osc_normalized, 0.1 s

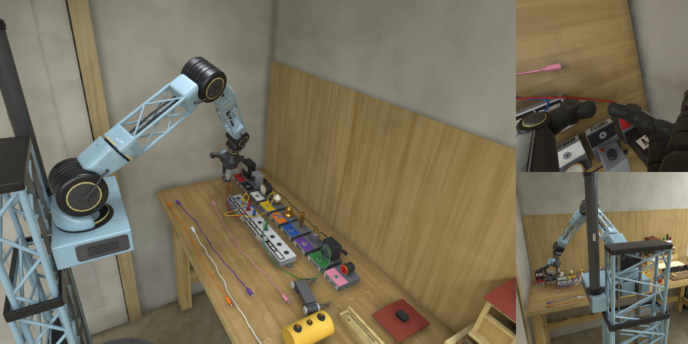R 693 436 122, -8 38 -92, 32 89 34, 16, tips 0 -21 158, 30 125 157, 0 18 160, -30 124 157. Base. Camera 112 -981 973, 42 77 -47, 89 -46 5

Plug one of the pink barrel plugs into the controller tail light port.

[-0.034, -0.025, -0.032, 0.015, 0.049, -0.096, 0.79, 0.000, 0.000, 0.000, 0.000, 0.000, 0.000, 0.000, 0.000, 0.000, 0.000, 0.000, 0.000, 0.000, 0.000, 0.000]
